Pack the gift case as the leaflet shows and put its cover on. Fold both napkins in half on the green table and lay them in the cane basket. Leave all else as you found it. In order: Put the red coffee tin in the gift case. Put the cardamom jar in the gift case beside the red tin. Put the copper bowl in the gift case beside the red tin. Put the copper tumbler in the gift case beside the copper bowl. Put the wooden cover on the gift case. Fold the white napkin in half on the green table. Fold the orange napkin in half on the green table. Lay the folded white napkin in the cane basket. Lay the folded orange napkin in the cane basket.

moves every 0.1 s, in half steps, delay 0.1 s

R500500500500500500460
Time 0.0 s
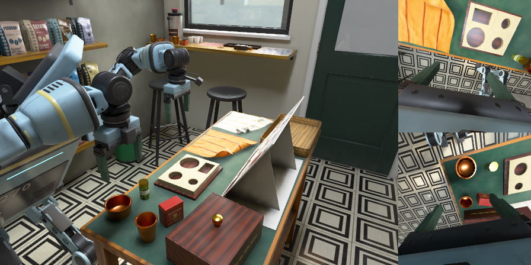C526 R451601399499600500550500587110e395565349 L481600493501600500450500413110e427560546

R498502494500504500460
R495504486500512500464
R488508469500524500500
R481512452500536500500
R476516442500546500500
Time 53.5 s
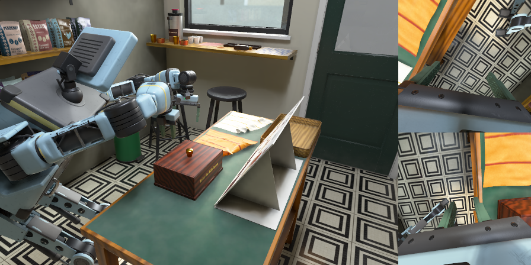C526 R469635514507598516592500461040e448577430 L486640572496599487402499518110e420604611

L519484481512522495500e526476478
L515486485510518497500e517478483
L511490489508514497500e513480487
L509494493506508496500
L504496496504504498500
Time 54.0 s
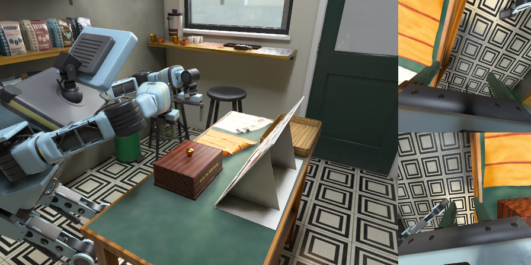C526 R469635514507598516592500461040e448577430 L490636568499600498407500537110e426598605

hold
L500500500
hold
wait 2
B501502499
B503506498
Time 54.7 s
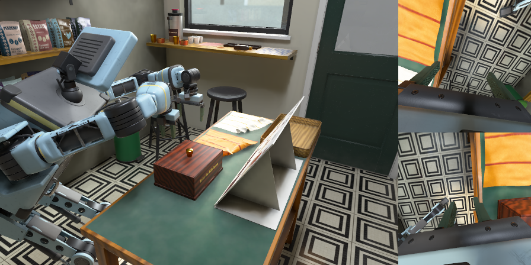C526 R469635514507598516592500461040e448577430 L491635567500600500408500539110e427598605

B505510498
B507513497
B508516496
B510519495
B511523494
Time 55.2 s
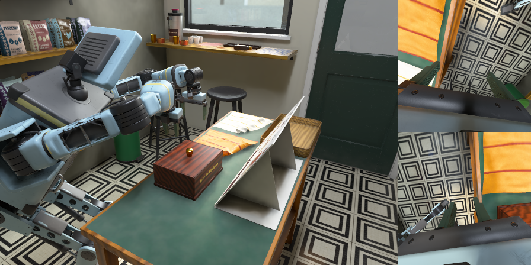C526 R472635519507598516592500460040e450577435 L496635572500600500408500540110e431598609

B513526493
B514528492
B516530492
R500500500 B517532491
B517533491
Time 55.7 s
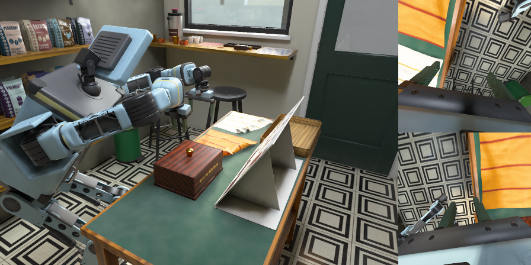C526 R481635531508598516590500457040e456577447 L506635583500600500410500543110e442598622

B518535490
B519537490
B519538490
B519538490
B520538490
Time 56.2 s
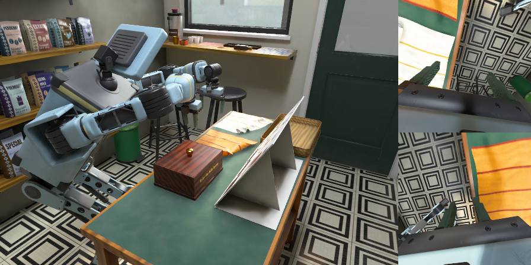C526 R494635546508598515589500454040e465577462 L520635597500600500411500546110e457598638

B520537490
B519537490
B518537490
B518536490
B518534490
